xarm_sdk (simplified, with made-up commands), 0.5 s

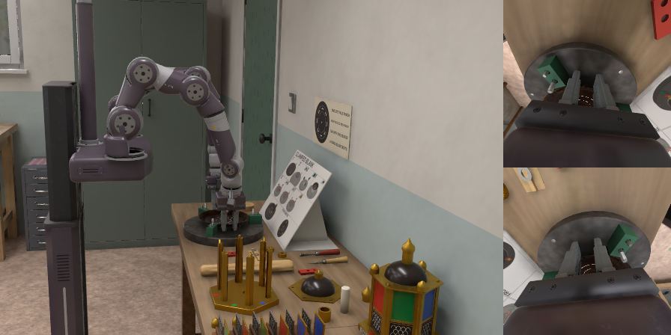R 399 -157 879, 1 18 -98, -100 0 -1, 28. L 401 46 882, 0 -18 -98, 100 -2 1, 28. Base. Camera 62 -1857 1470, 23 95 -22, 97 -23 3
right.set_servo_cartesian([398.6, -157.3, 879.5, -179.6, 10.4, -90.0])
right.set_gripper_position(249)
left.set_servo_cartesian([400.6, 45.7, 881.8, 179.5, 10.5, 88.8])
left.set_gripper_position(249)
base.move(0.0, 0.0, 0.0)

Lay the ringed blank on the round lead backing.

right.set_servo_cartesian([398.9, -167.9, 898.7, -179.7, 11.3, -90.6])
right.set_gripper_position(243)
left.set_servo_cartesian([400.4, 52.0, 905.6, 179.7, 11.6, 88.8])
left.set_gripper_position(243)
base.move(0.2, -0.2, 0.0)
